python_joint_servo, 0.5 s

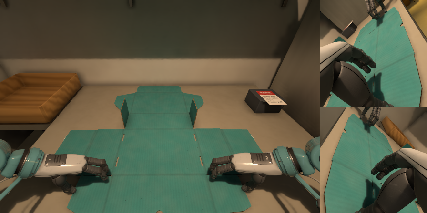R joints 22 58 -14 126 91 -64 -34, 408 -196 30, 8 23 -97, 32 91 25, 76, tips 14 0 124, 21 91 125, 4 91 125. L joints 20 58 -11 127 90 -65 -33, 404 200 29, 8 -23 -97, -34 91 -24, 76, tips 14 0 124, 21 -91 125, 4 -91 125. Torso joints 242. Base. Head 0 36. Camera 183 0 450, 81 0 -58, 0 -100 0
right.servo_j([0.392, 1.007, -0.244, 2.199, 1.582, -1.112, -0.587])
right.gripper.move(0.076)
right.move_thumb(0.014, 0.000, 0.124)
right.move_index(0.021, 0.091, 0.125)
right.move_middle(0.004, 0.091, 0.125)
left.servo_j([0.353, 1.004, -0.200, 2.212, 1.574, -1.127, -0.574])
left.gripper.move(0.076)
left.move_thumb(0.014, 0.000, 0.124)
left.move_index(0.021, -0.091, 0.125)
left.move_middle(0.004, -0.091, 0.125)
torso.move(0.242)
base.move(0.000, 0.000, 0.000)
head.move(-0.001, 0.622)

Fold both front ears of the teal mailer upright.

right.servo_j([0.619, 0.959, -0.309, 2.271, 1.567, -1.209, -0.362])
right.gripper.move(0.065)
right.move_thumb(0.019, 0.011, 0.125)
right.move_index(0.021, 0.091, 0.126)
right.move_middle(0.004, 0.090, 0.125)
left.servo_j([0.580, 0.966, -0.266, 2.286, 1.567, -1.216, -0.352])
left.gripper.move(0.064)
left.move_thumb(0.018, -0.011, 0.125)
left.move_index(0.021, -0.091, 0.126)
left.move_middle(0.004, -0.090, 0.125)
head.move(-0.001, 0.624)
